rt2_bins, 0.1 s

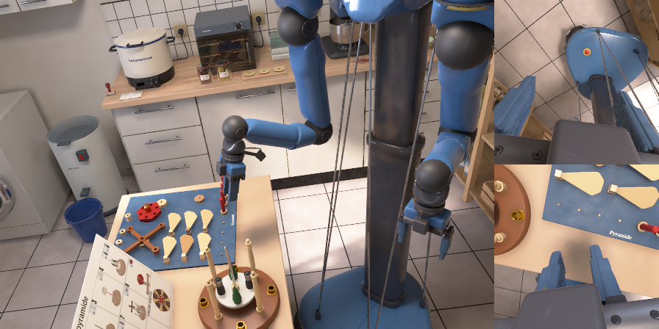R 361 -312 206, 23 -9 -97, -41 -91 -2, 32. L 220 235 175, 0 0 -100, 0 -100 0, 94. Base. Camera 1005 470 1008, -56 -60 -57, -65 75 -14

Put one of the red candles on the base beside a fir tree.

0 120 113 119 130 132 123 167 128 128 128 128 128 128 0 128 128 128
